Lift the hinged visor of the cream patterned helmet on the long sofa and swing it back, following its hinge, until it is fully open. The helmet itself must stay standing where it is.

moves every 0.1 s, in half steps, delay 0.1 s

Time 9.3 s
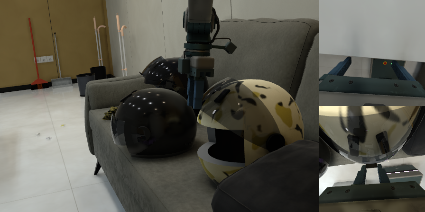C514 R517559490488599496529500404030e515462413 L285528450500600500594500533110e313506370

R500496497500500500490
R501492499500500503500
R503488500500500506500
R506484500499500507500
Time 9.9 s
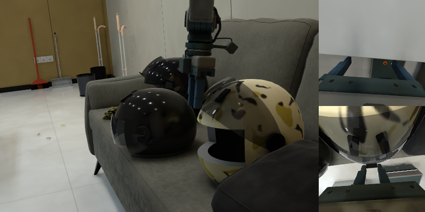C514 R518558490485599495529500404030e516461413 L285528450500600500594500533110e313506370

hold
hold
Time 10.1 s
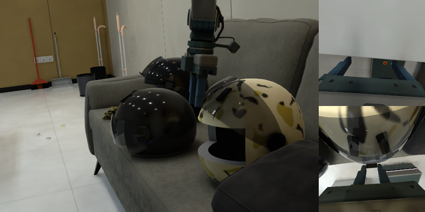C514 R518558491484599495529500404030e516461414 L286528450500600500594500533110e313506370

hold
R494496497501500499500
R491500494503500494515
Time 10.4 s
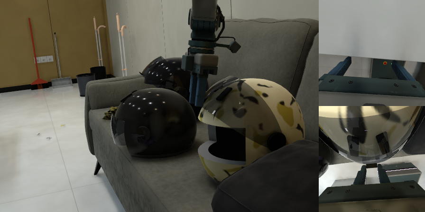C514 R518558491484598495529500404030e516461414 L286528450500600500594500533110e313506370

R490500496
hold
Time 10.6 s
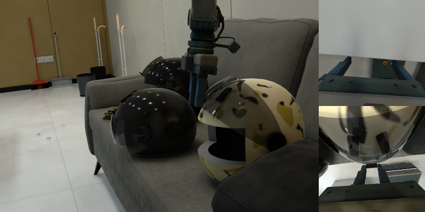C514 R518558490485599495529500404030e516461413 L286528450500600500594500533110e313506370

hold
hold
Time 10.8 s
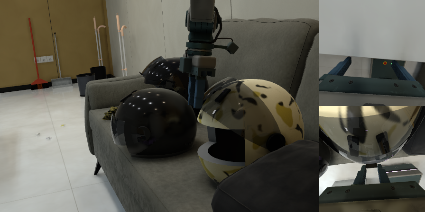C514 R517559490486599495529500404031e516461413 L286528450500600500594500533110e313506370

hold
R499496496501500499518
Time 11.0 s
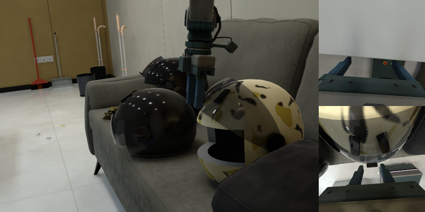C514 R517558490486599496529500404045e516461413 L285528450500600500594500533110e313506370

R489492494501500496500
R474484489503500491507
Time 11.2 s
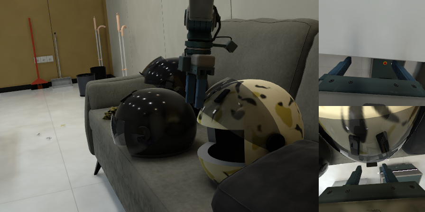C514 R517558490486599496529500404063e516461413 L285528450500600500594500533110e313506370

R449468483506500486500
R426456475507500479506
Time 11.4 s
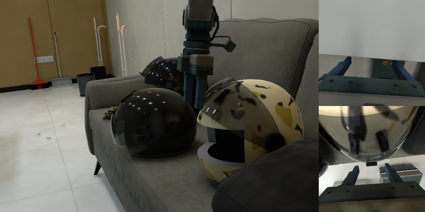C514 R515557490489599496529500404069e518459411 L286528450500600500594500533110e313506370

R409448470508500474500
R402444468508500474504
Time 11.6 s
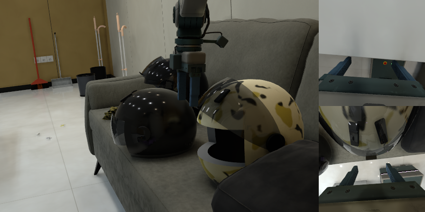C514 R509554488495600498529500404075e520456409 L285528450500600500594500533110e313506370

R401442467510500473500
R402442468508502474500
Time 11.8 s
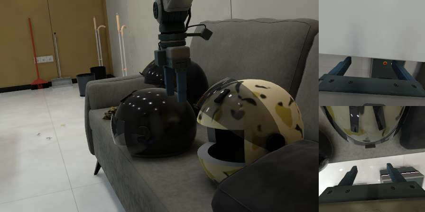C514 R502550486502600500530500404079e521454407 L285528450500600500594500533110e313506371

R415450472508502477500
R432458478507502482500
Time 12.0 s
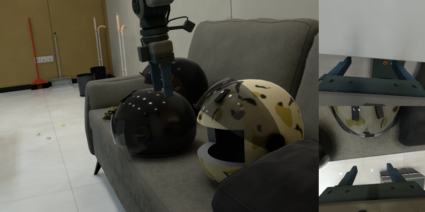C514 R494546483509600503529500404079e521454405 L285528450500600500594500533110e313506371

R457472486
hold
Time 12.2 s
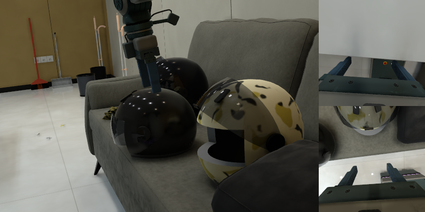C514 R489543482514599505529500404079e520456404 L285528450500600500594500533110e313506371

hold
R497496497
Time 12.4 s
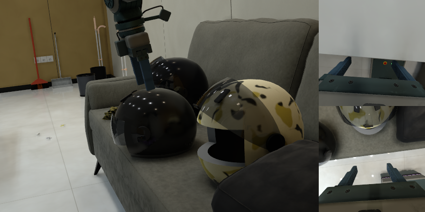C514 R487541481516599505529500404079e520457404 L285528450500600500594500533110e313506371

hold
hold
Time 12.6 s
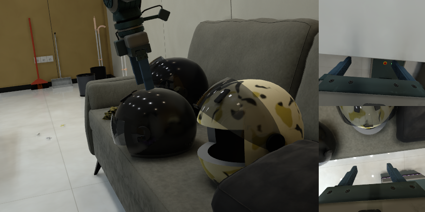C514 R487541481516599505529500404079e520457404 L285528450500600500594500533110e313506371

hold
hold
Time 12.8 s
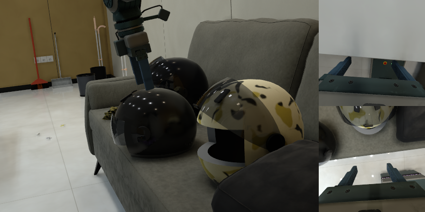C514 R487541481516599505529500404079e520457404 L285528450500600500594500533110e313506371

R499498496
hold
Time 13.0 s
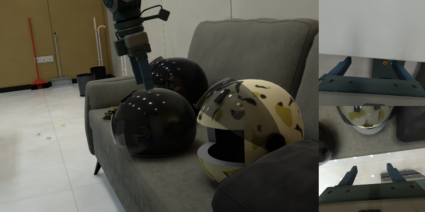C514 R487541481516599505529500404079e520457404 L285528450500600500594500533110e313506371

hold
hold
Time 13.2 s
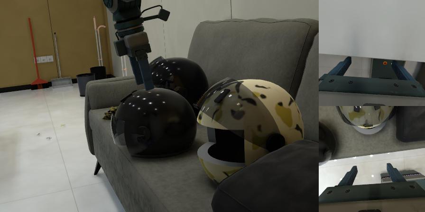C514 R487542481516599505529500404079e520457404 L285528450500600500594500533110e313506371

hold
hold
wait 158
done
